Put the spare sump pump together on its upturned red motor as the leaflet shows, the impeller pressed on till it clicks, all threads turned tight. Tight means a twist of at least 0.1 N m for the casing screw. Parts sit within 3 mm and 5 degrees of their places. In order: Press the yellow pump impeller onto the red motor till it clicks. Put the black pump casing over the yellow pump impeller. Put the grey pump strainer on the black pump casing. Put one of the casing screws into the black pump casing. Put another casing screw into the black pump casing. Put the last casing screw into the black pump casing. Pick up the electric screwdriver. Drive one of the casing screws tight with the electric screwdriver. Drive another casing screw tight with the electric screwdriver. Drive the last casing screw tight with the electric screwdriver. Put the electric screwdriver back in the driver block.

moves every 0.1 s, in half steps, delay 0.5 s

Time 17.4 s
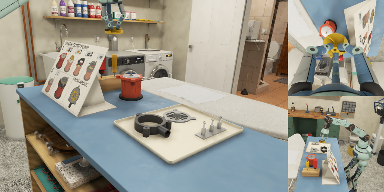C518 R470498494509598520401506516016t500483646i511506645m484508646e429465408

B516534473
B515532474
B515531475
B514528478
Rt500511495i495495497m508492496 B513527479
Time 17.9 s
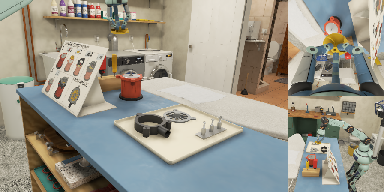C518 R475498504511598519404506527016t500483646i511506645m484508646e425465423

B512525480
B511523482
B510521484
B509519486
B507516487
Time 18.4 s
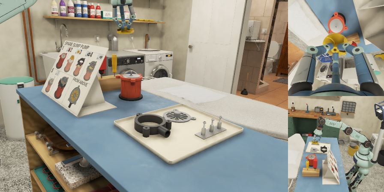C518 R480498512513598518407506536016t500483646i511506645m484508646e423465436

B506513489
B505511491
B504508494
B503505496
B501503498
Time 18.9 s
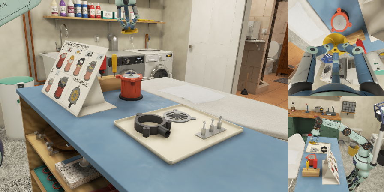C518 R484498517514598517410506542016t500484646i511506645m483508646e422465444

hold
hold
hold
hold
R502518501499500502500
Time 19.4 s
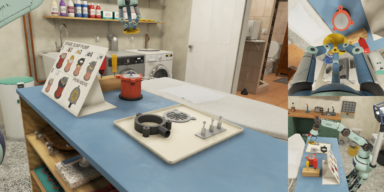C518 R486498519514598516410506544016t500484646i511506645m483508646e422465447

R503538500498500503500
R504554498495502504500
R506564499494502505500
R506580499491502508500
R507592500490502510500
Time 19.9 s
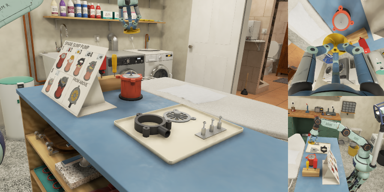C518 R486500519514598516410506544016t500484646i511506645m483508646e421465447

R507592500490502510500
R506586499488502509500
R506574499492500507500
R506562499494500505500
R504546498
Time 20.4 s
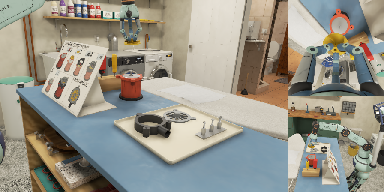C518 R487519518508599509411503545016t500484646i511506645m483508646e424470449

R502534501499500502500
R500516500
hold
Ri496495498
R500500500
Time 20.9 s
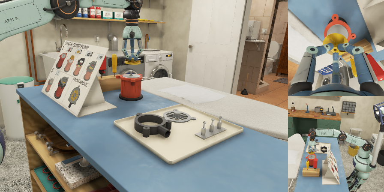C518 R488539518502600502411501546016t500484646i511506645m483508646e428483453

hold
hold
hold
R496506499497502498500
R491514496495502496500
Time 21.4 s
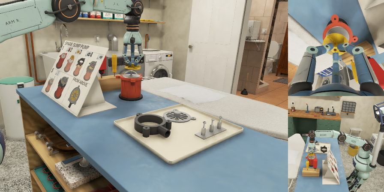C518 R488541518501600502411500546016t500484646i512506646m484508646e428483453

R490518497495500496500
R492518497
R496516499t500511494i494495496m508492495
R498512499
hold
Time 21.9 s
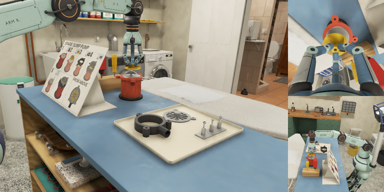C518 R488542518502600500412502547016t500484646i512506646m484508646e427481453

hold
R500500500
hold
R500502500
R500508500
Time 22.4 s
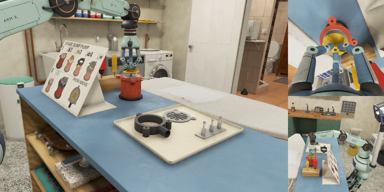C518 R486546517503600499411504546016t500484646i512506646m484508646e426479453

R500514500
R500518500
R500518500
R500516500
R500514500
R500518500
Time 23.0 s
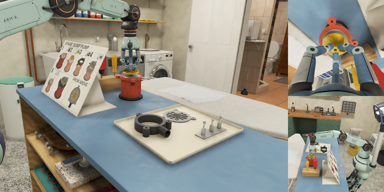C518 R486548517503600499411504546016t500484646i512506646m484508646e426480453

R500522500498500499500t500510495i495496498
R500526500
R502528501t500508497i492496497m511495495
R502528501
hold
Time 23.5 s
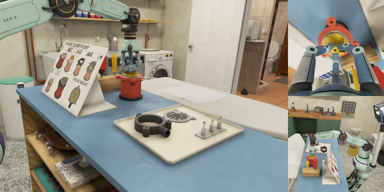C518 R486550517504600499411504546016t500484646i511506644m483508646e426480453

hold
R503520502
R503512502
R502506501
R502500501
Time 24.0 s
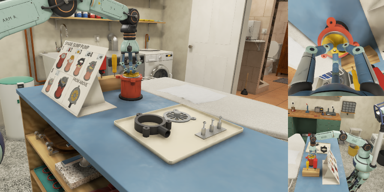C518 R486551517504600499411504546015t500483646i510505643m483508645e426479453

R502496501
R502494501
Ri491495495
hold
hold
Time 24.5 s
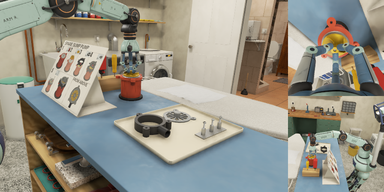C518 R486550517504600498411504546016t500484646i511506644m483508645e426480453

Rt500504498i495497497m505497498
Rt500500499i500500501m501500500
R500492500t500498500i502501500m498501500
R501482498t500496500i504502500m496502500
R501462488500504500500t500489500i511506499m490506499
R506448472500508500500t500478500i522513500m481512500
R515458439502514501500t500469500i530518501m473516501
R525478409502520501500t500464500i534520501m467519501
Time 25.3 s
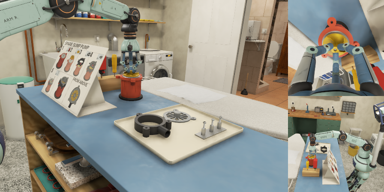C518 R487549517504600498411504546018t500483646i512507646m483509646e426479453

R529494390502524501500t500465500i534520501m467519500
R531504384499528502500m479512499
R530512385499532502500t500486499
R533518385502534501500
R532522387502534501500t500498500
